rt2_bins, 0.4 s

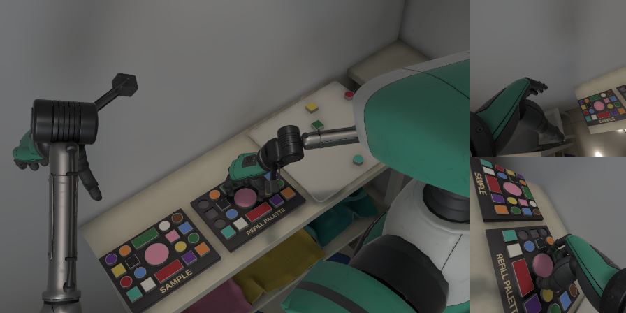R 492 -97 33, 1 1 -100, 89 46 1, 37, tips 15 11 124, 15 82 125, 7 45 63, -10 43 56, -22 41 51. L 499 262 470, 0 0 -100, -100 0 0, 96, tips 15 12 123, 21 -106 124, 4 -106 125, -13 -107 122, -28 -104 102. Base. Camera -58 442 1096, 47 -44 -77, -74 -67 -7

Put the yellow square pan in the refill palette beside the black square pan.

0 131 112 143 128 128 115 190 128 137 128 128 119 128 128 127 138 128 125 136 128 127 135 128 128 128 128 128 128 0 128 128 128 128 128 128 128 128 128 128 128 128 128 128 128 128 128 128
